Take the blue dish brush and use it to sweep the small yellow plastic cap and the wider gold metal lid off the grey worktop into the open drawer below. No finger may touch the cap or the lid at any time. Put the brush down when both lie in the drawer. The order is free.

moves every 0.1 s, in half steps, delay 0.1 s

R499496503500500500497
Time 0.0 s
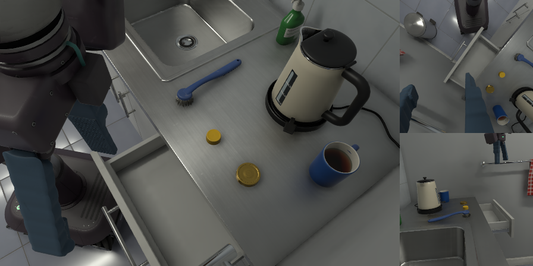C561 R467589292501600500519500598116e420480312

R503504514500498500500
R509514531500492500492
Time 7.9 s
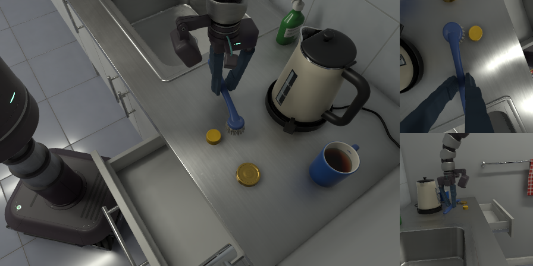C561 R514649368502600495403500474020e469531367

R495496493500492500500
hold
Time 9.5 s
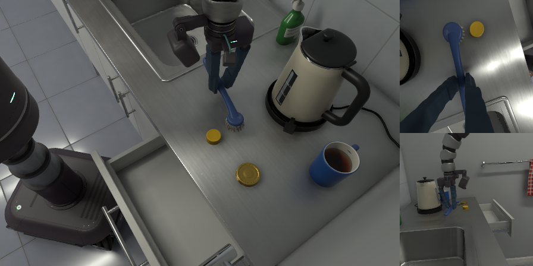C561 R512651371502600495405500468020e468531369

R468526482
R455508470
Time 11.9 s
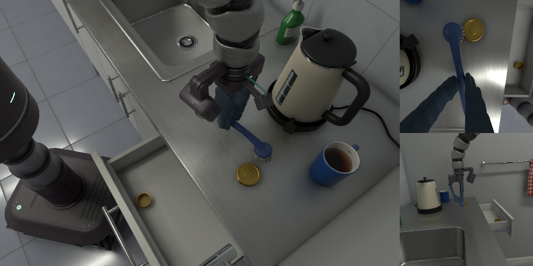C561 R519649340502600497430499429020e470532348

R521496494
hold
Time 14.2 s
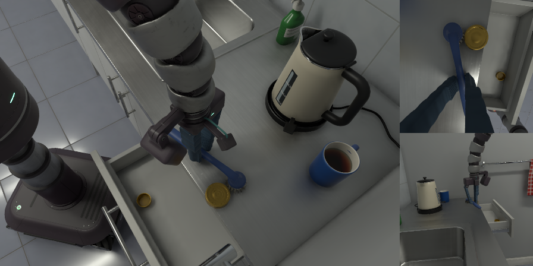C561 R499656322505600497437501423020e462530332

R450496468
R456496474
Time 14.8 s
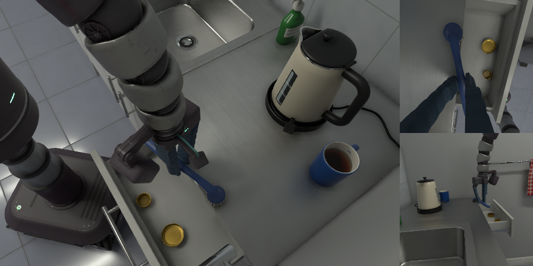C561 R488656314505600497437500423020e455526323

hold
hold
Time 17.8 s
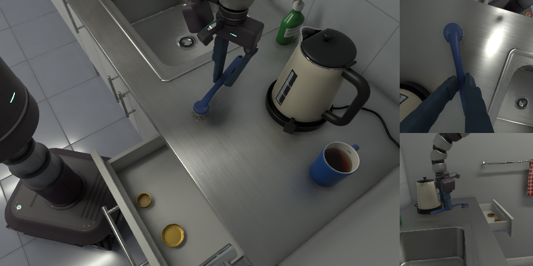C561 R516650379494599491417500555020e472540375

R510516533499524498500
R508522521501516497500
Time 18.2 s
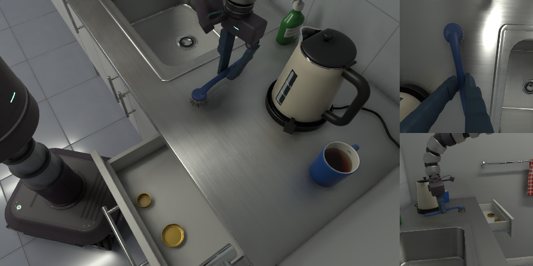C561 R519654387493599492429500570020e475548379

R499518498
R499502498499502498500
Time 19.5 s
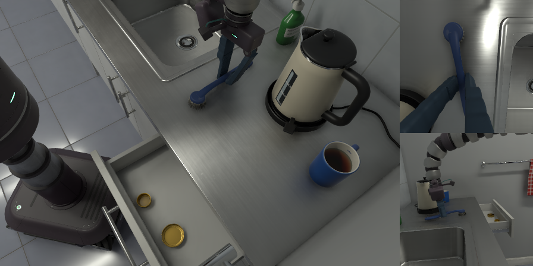C561 R519658387493599493431500572020e475552379

R497494499500500500524
hold
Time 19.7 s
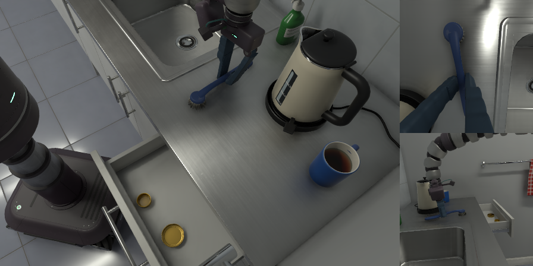C561 R519658387493599493431500572020e475551379

hold
hold
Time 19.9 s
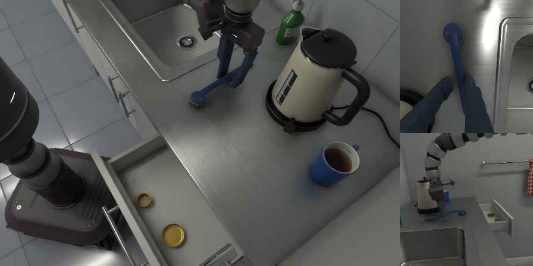C561 R519658387493599493431500572035e475551379

hold
hold
R496486501500500500507
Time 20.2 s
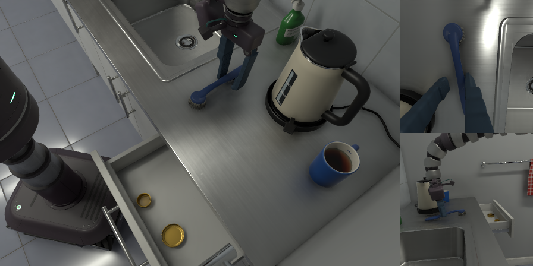C561 R519658387492599493431500572044e475551379

R491466505
R488442502500500500513
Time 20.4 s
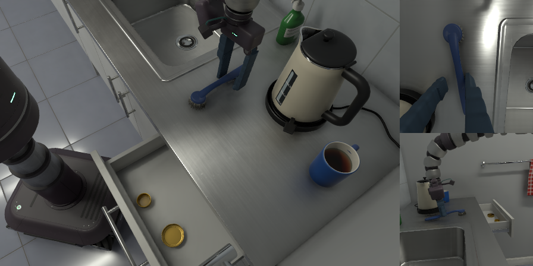C561 R519657387492599493431500572051e475551379

R485420493
R484408485500500500511
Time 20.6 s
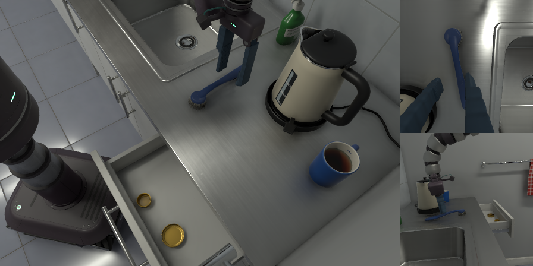C561 R517650387493599493431500572061e474545380

R488402485
R489416487499500503505
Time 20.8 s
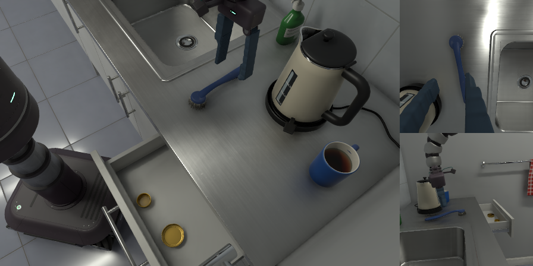C561 R516639386494600493431501573071e471535379

R492440490
R495464493
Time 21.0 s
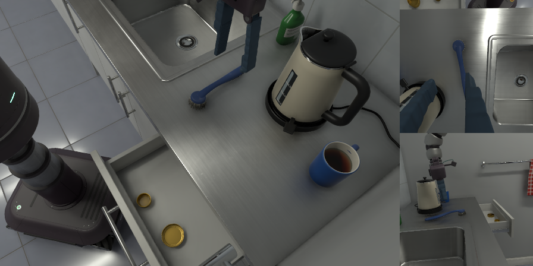C561 R515631385494600493431501573076e469528378

R497482497
hold
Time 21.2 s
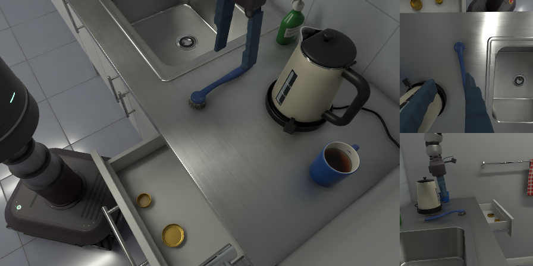C561 R515628384493600493431501573076e469525377

hold
hold
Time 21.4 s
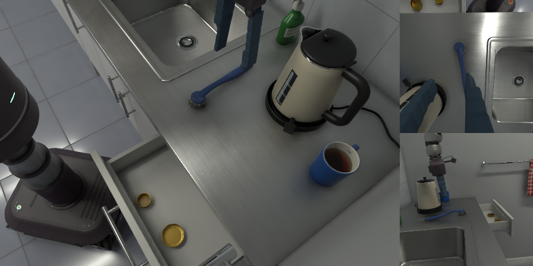C561 R515628384493599493431500573076e469525378

hold
hold
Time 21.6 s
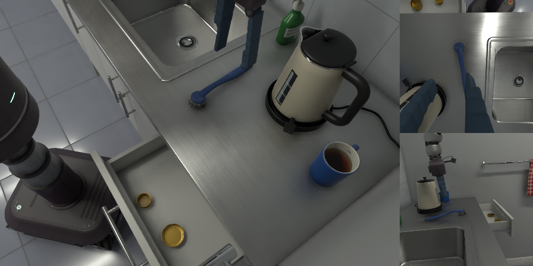C561 R515628384493599493431500573076e469525378

hold
hold
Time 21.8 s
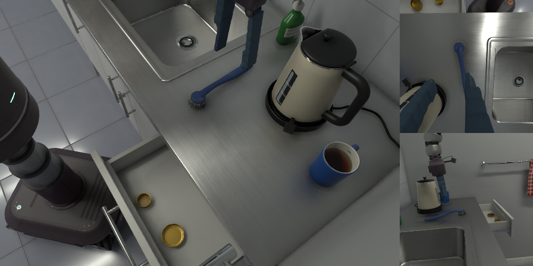C561 R515628384493599492431500572076e469525378

hold
hold
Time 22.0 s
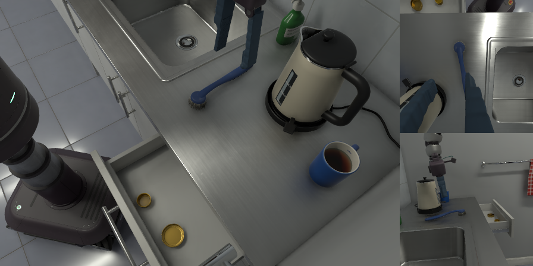C561 R515628384493599492431500572076e469525378

hold
hold
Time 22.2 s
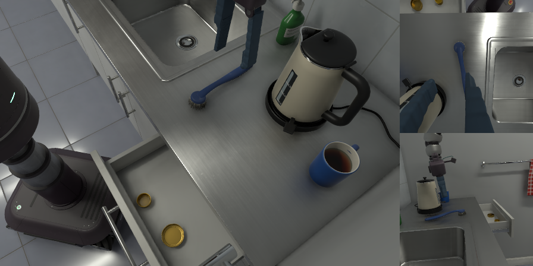C561 R515628384493599492431500572076e469525378

done
